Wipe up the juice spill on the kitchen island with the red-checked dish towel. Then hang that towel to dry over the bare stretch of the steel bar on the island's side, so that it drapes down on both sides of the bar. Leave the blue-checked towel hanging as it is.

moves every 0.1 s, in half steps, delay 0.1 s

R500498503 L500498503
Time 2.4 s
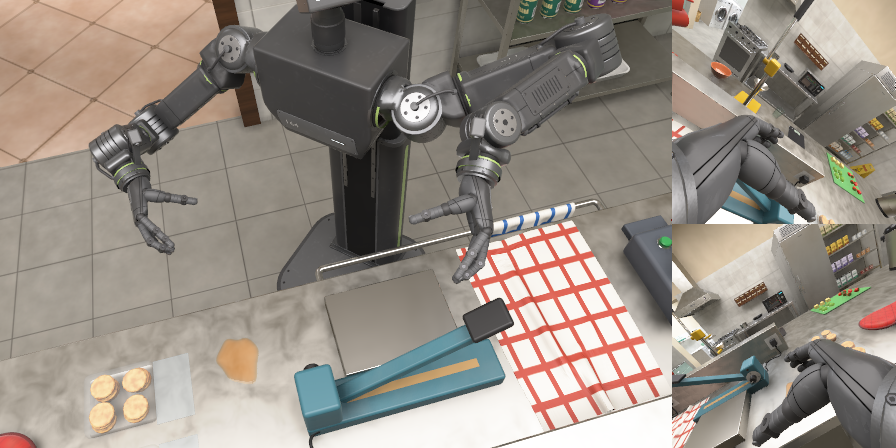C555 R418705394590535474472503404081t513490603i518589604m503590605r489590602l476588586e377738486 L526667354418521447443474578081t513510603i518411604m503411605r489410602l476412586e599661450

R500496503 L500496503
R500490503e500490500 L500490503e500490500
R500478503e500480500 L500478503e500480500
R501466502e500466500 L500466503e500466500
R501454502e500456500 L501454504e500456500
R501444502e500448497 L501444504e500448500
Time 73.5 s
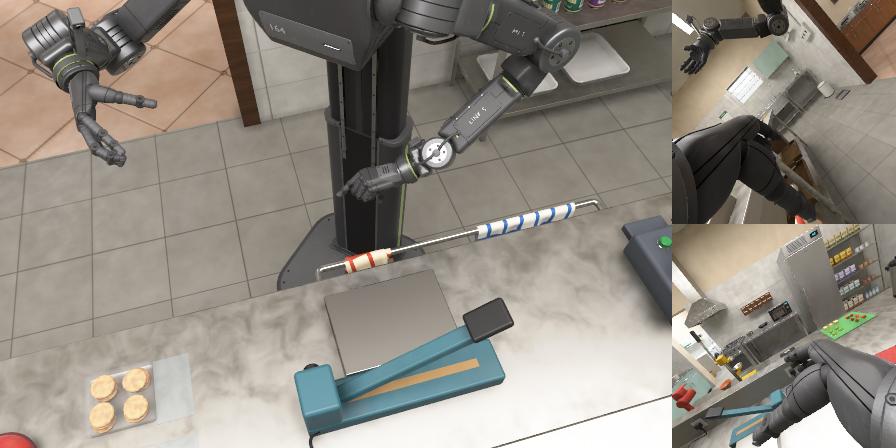C555 R418645394590535474472503404081t513490603i518589604m503590605r489590602l476588586e377678486 L500749440456589488588545513060t513511603i513412604m506463562r492466555l482467550e590674472

hold
hold
hold
hold
hold
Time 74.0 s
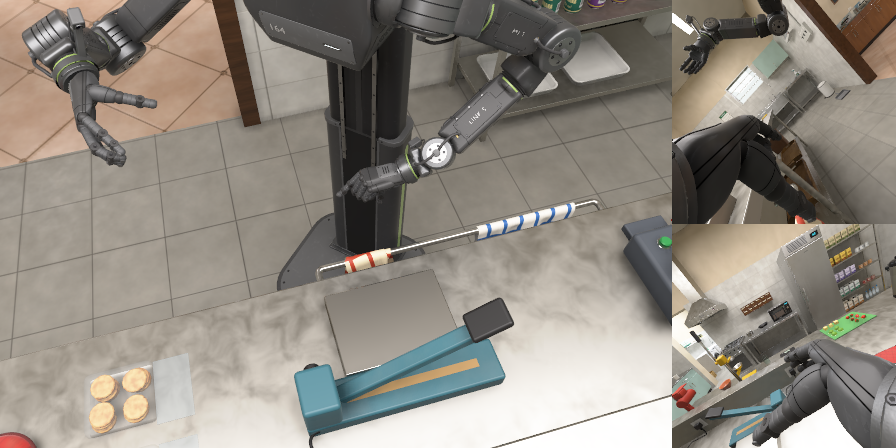C555 R418645394590535474472503404081t513490603i518589604m503590605r489590602l476588586e377678486 L500749440456589488588545513060t513511603i513412604m506463562r492466555l482467550e590674472

hold
hold
hold
hold
hold
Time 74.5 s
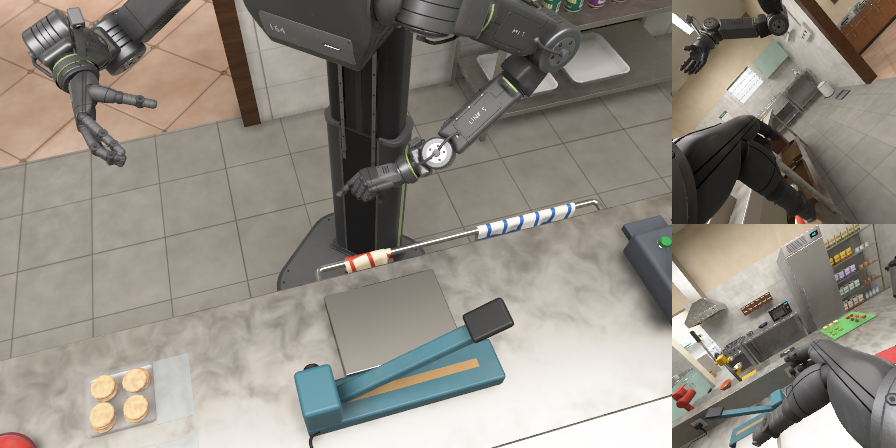C555 R418645394590535474472503404081t513490603i518589604m503590605r489590602l476588586e377678486 L500749440456589488588545513060t513511603i513412604m506463562r492466555l482467550e590674472

done
